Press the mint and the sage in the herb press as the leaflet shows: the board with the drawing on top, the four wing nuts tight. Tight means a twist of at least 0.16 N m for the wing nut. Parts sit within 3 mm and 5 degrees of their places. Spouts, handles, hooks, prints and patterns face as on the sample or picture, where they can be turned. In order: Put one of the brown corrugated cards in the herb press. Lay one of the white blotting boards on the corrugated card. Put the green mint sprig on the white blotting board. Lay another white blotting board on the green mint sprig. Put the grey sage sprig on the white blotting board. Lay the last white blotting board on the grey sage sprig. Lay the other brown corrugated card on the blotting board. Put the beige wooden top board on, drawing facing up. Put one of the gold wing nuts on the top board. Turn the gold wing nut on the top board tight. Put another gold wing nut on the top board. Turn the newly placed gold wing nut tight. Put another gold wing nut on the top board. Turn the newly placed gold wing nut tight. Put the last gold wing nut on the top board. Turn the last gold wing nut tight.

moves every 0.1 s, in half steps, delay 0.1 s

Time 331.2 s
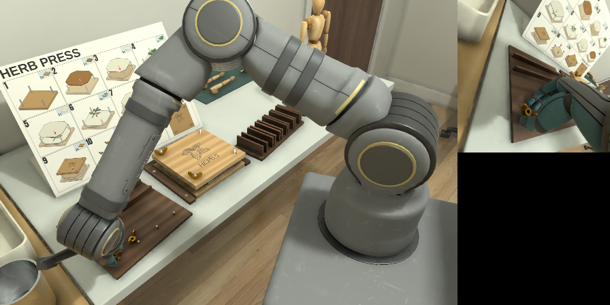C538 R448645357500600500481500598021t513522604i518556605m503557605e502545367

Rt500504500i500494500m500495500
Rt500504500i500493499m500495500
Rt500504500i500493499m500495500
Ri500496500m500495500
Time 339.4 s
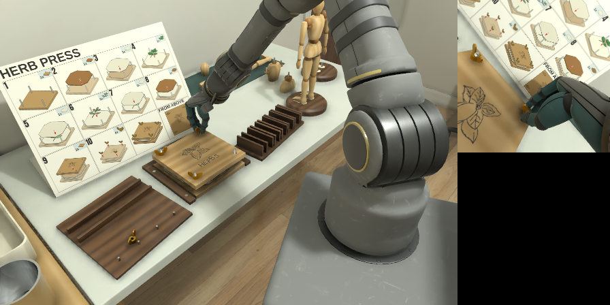C538 R483635446500600500424500564008t513527605i517549606m503548605e543531393

Rt500498500i500503500m500503500
Rt500492500i500510500m500509500
Rt500491500i500510499m500511500
Rt500494500
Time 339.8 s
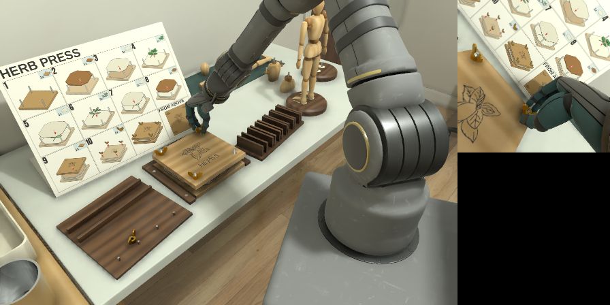C538 R483635446500600500424500564019t513523605i517556606m503554605e543531393

Rt500497500
hold
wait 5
R486498501
R462492501498502500500
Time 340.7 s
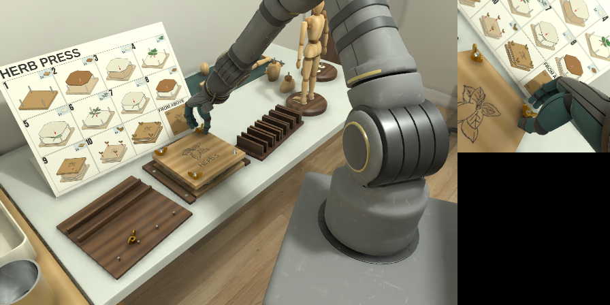C538 R483635446500600500424500564030t513518605i517561605m503561605e543531393

R445492511
R447496534
R472498550
R503490556
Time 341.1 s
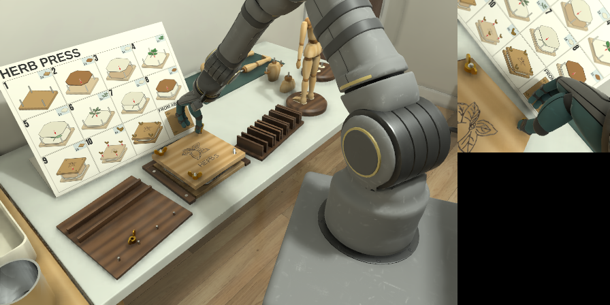C538 R477634447500600499424501565034t512514605i517561605m503561605e532531389

R523478536t499507499
R528462498t496507499
R534474479t494505499
R544506484
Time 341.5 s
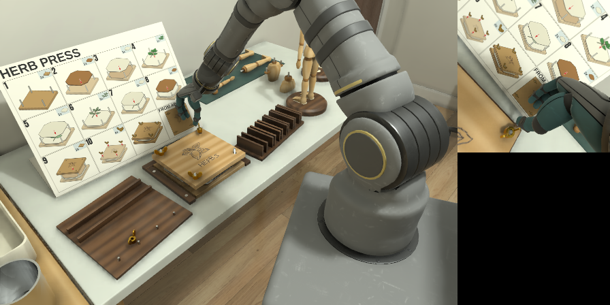C538 R478631453500600499424500565028t516520604i517561605m503561605e530532389

R537530485t498499500
R512532471t500498500
R477518462t501497500
R446504473
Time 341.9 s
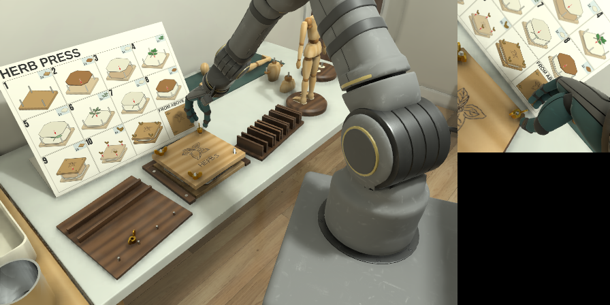C538 R483633450500600499424500565028t511520604i517561605m503561605e537530391

R443500507
R462502547
R491496559t503505500
R512478545t501511500
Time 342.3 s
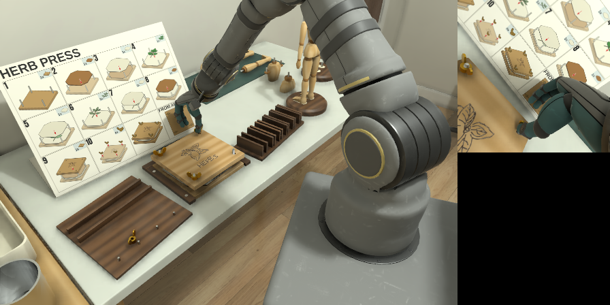C538 R476634448500600499424501565039t512509605i517561605m503561605e530532389

R527470518t495516499e507482485
R535468491t494517499
R540488481t492514498
R539524485t494506499
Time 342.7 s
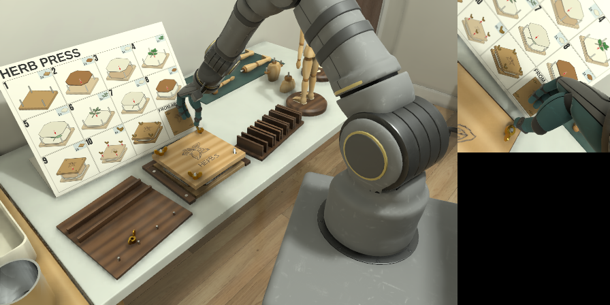C538 R479631452500600499424500565030t517518604i517561605m503561605e530531387

R520536482t497498500
R489524463t499495501
R457506466t501495501
R440500495
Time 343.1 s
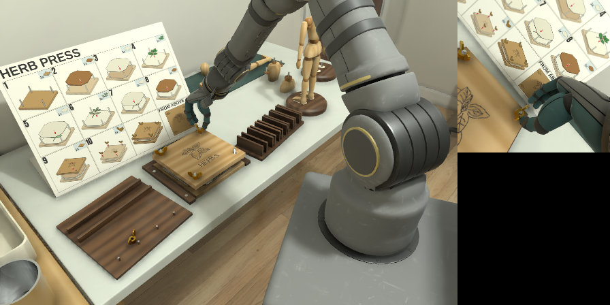C538 R483634449500600499424500565027t512521604i517561605m503561605e536531390

R449498532t503498500
R479500558t506503500
R506488553t507512500
R517470517t506518499
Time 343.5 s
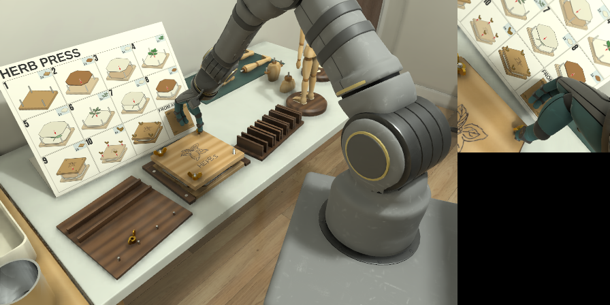C538 R476634450500600499424501565045t510503604i517561605m503561605e528533388

R523470492502500500500t502522499
R535486485t498521498
R538514483t498514498e537488511
R528532478t497500500e540500523
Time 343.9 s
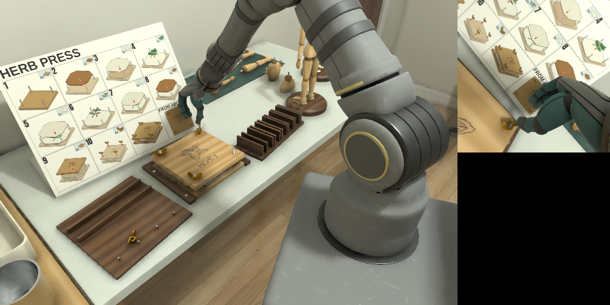C538 R480630451500600500424501565026t516521604i517561605m503561605e530530387

R499528470t498494501e525504518
R461512465t498491501e494502500
R445500483t499495501e459508485
R446502524t500497500e437526489
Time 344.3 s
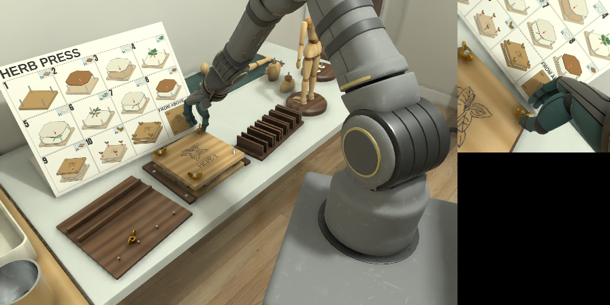C538 R482635447500600500424500565028t512520604i517561605m503561605e534530389

R472500552e446532498
R503488558t502506500
R525478538t498512499
R530470502t494513499
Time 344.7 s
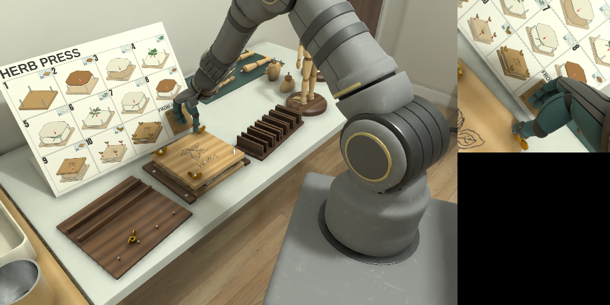C538 R476634451500600499424501565039t518509605i517561605m503561605e526534388

R524474482t492510499
R512484479t492506499
Rt494501500
Rt499497500
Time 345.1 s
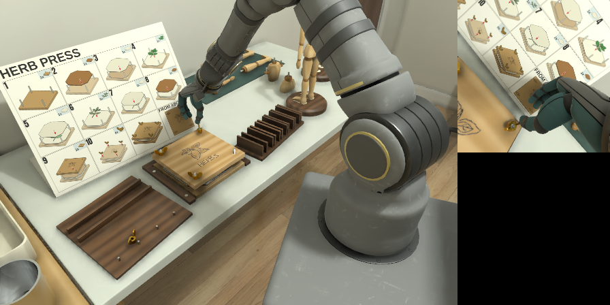C538 R479630451500600500424500565025t512523604i517561605m503561605e529530386

R500498500t502495501
hold
hold
hold
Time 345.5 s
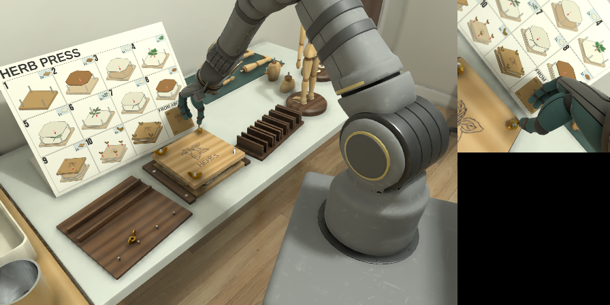C538 R479630450500600500424500565029t513519605i517561605m503561605e529530386

R519512494
R531524487500500502500
R516530475
R484526471
R453512486
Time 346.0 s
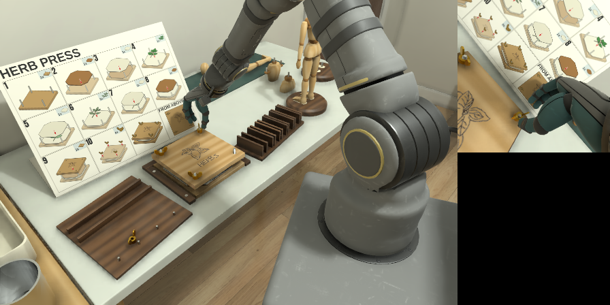C538 R483633449500600500424500565030t513518605i517561605m503561605e534530388

R443500509
R463498539
R491500557
R514484545t502508499
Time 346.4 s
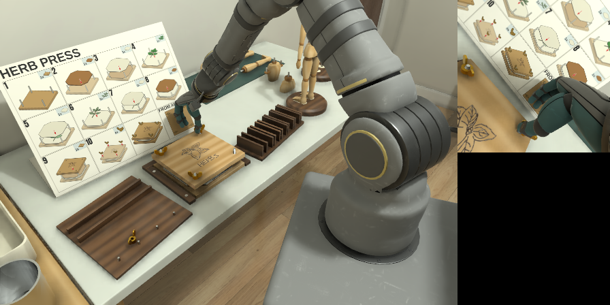C538 R476634448500600499424500565036t512512605i517561605m503561605e529532388

R525468518t498509498
R529466490t494509498
R534480475t494504499
R538512481t495501500
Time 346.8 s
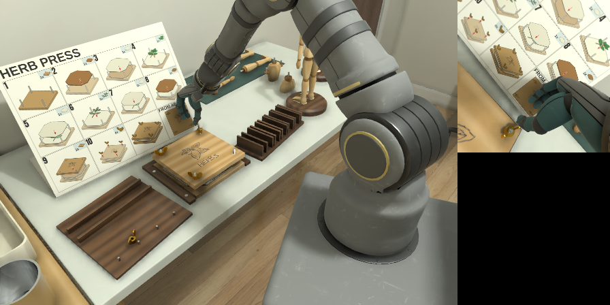C538 R478631452499600500424500565027t516521603i517561605m503561605e528532387

R533534489t499497501
R508532477t500496501
R477516460
R450502472
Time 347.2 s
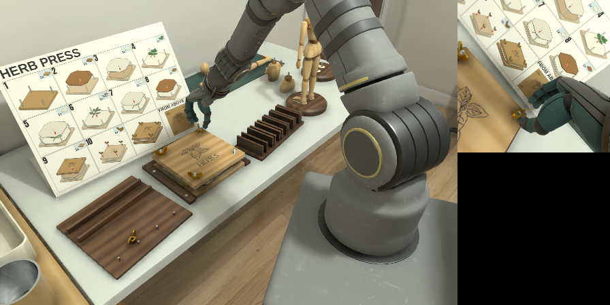C538 R483634450499600500424500565028t512520604i517561605m503561605e534530389

R442498501
R459500537t503501500
R485500557
R508488551t503510499
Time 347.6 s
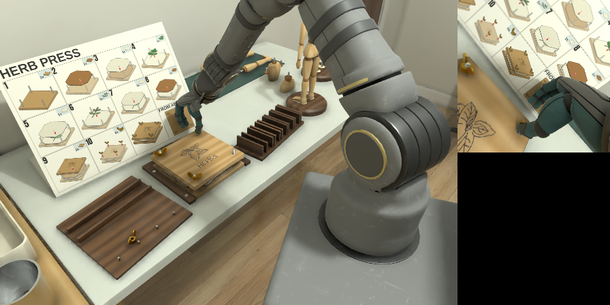C538 R476635448499600499424500565038t511510605i517561605m503561605e529532388

R522472530t498513499
R530466499t494513499
R532474477t493509499
R538504481t493504499
